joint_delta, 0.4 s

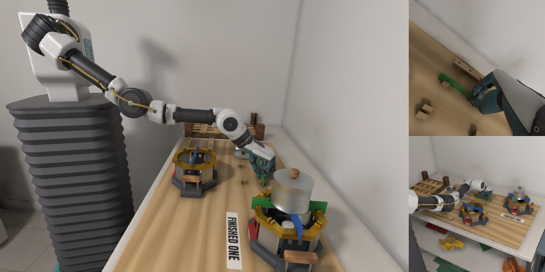R joints 47 14 39 5 -45 8, 671 -411 29, 9 -2 -100, 95 -28 9, 0, tips 15 39 124, 23 53 125, 6 52 126, -10 41 58, -21 41 52. Torso joints 423. Base. Camera 353 -969 391, 19 92 -35, 98 -20 1

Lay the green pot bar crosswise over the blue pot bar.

R496502522501482501500t501515495i499494498m499492496r500500499l500501499 B500500500
